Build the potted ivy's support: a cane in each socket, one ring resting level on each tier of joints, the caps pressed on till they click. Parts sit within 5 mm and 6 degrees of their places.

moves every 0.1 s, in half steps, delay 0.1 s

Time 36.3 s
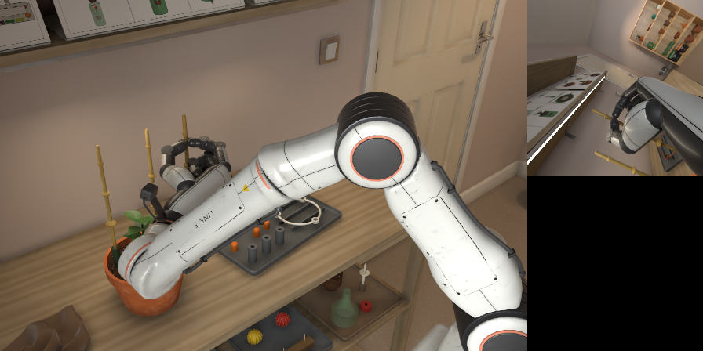C531 R458619483463477590592502539000t525553655i527574657m509564589r486560580l469559572e532576402

R446484450500490500500
R460498463500492500500
R479512481502494500500
R494520493
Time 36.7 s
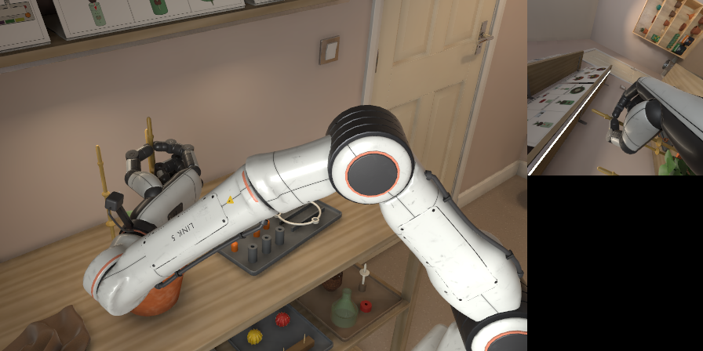C531 R445616472457477587589502545000t525553655i527574657m509564589r486560580l469559572e529579397

R502516500
hold
hold
hold
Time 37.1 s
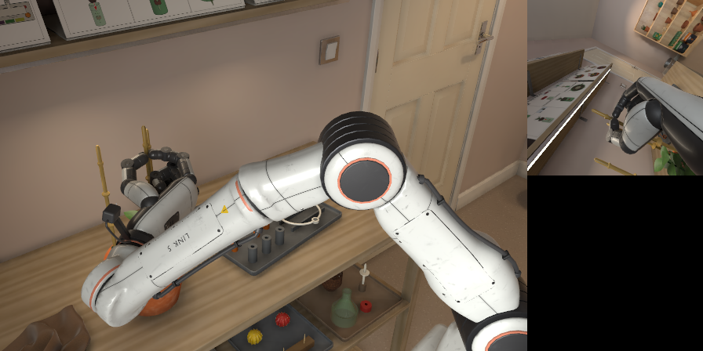C531 R443619471455476586589501546000t525553655i527574657m509564589r486560580l469559572e527580397

hold
R506504499
R506510499498500500500
R504514499
R504516499
